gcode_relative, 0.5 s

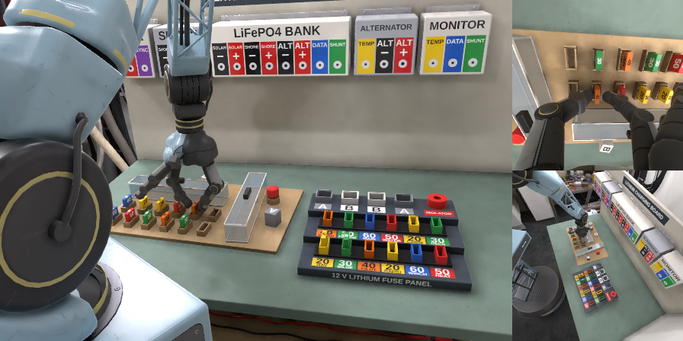R 514 374 50, -3 5 -100, -46 89 6, 16, tips 0 -21 176, 30 125 157, 0 18 178, -30 125 157. Camera -12 -388 527, 63 66 -41, 70 -71 -6

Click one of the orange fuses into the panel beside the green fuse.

G91 G1 X-0.3 Y-0.2 Z-0.8 A0.0 B0.0 C0.0 S0.0
M100 (thumb) 0.0 9.7 0.0
M100 (middle) 0.0 -8.7 0.9
